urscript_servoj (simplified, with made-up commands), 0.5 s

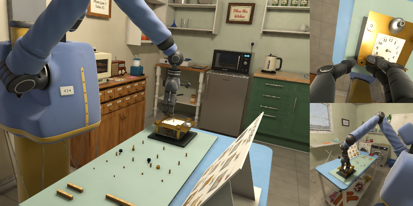R joints 142 -9 -119 106 -39 39 -78, 550 262 108, 0 -1 -100, 31 -95 1, 27, tips 0 -25 176, 15 24 178, -15 24 178. Torso joints 455. Base. Camera 1141 -782 472, -53 81 -26, 82 57 8
servoj([2.4745, -0.1558, -2.0704, 1.8585, -0.6861, 0.6844, -1.3577])
rq_move(210)
set_thumb([0.000, -0.025, 0.176])
set_index([0.015, 0.024, 0.178])
set_middle([-0.015, 0.024, 0.178])
set_torso([0.455])
set_base([0.000, 0.000, 0.0000])

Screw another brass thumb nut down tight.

servoj([2.5876, -0.2149, -2.1928, 1.8791, -0.4456, 0.7119, -2.2952])
rq_move(211)
set_thumb([0.000, -0.025, 0.177])
set_index([0.015, 0.023, 0.178])
set_middle([-0.015, 0.023, 0.178])
set_base([0.000, 0.000, 0.0001])
